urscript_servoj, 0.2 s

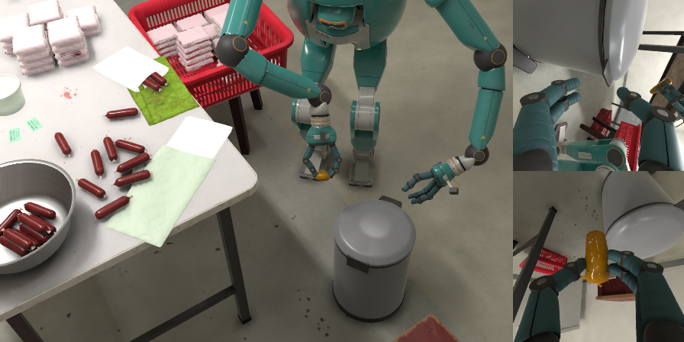R joints 109 29 -113 103 26 -64 23, 494 22 498, 54 15 -83, -28 96 -1, 28, tips 0 -24 145, 12 19 146, -12 21 147. L joints 33 51 -39 57 -19 47 -136, 415 290 366, 43 -77 -46, 24 -39 89, 53, tips 0 36 145, 12 -34 146, -12 -34 146. Torso joints 264. Camera 1682 235 1848, -63 -23 -74, -25 96 -8
servoj([1.9101, 0.5105, -1.9716, 1.7903, 0.4494, -1.1178, 0.4045]) # right
rq_move(199) # right
set_thumb([0.000, -0.024, 0.145]) # right
set_index([0.012, 0.019, 0.146]) # right
set_middle([-0.012, 0.021, 0.147]) # right
servoj([0.5836, 0.8862, -0.6867, 1.0012, -0.3394, 0.8261, -2.3678]) # left
rq_move(148) # left
set_thumb([0.000, 0.036, 0.145]) # left
set_index([0.012, -0.034, 0.146]) # left
set_middle([-0.012, -0.034, 0.146]) # left
set_torso([0.264])

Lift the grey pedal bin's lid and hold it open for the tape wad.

servoj([1.8598, 0.4499, -1.9946, 1.7025, 0.3904, -1.0874, 0.3966]) # right
rq_move(229) # right
set_thumb([0.000, -0.011, 0.141]) # right
set_index([0.012, 0.011, 0.143]) # right
set_middle([-0.012, 0.011, 0.143]) # right
servoj([0.5821, 0.8919, -0.6877, 1.0121, -0.3402, 0.8177, -2.3632]) # left
rq_move(147) # left
set_index([0.012, -0.035, 0.146]) # left
set_middle([-0.012, -0.035, 0.146]) # left
set_torso([0.263])
